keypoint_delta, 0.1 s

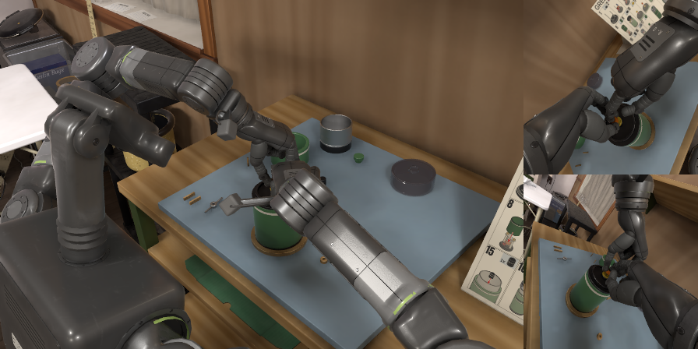R 6 599 728, -2 93 37, -4 -37 93, 0, tips 33 78 95, 29 109 121, 5 40 64, -10 38 59, -22 37 54. L -10 582 786, 0 100 0, -98 0 -19, 9, tips 15 -33 124, 24 -56 126, 6 -58 125, -10 -43 56, -22 -42 51. Base. Camera 745, -4 59 81, 100 6 0

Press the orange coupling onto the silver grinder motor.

R500502500t501500500i500501500m500500500r500499500l500500500 L500502500508500502491500499t501486496i498507498m500506498r500500500l500500500 B500500500
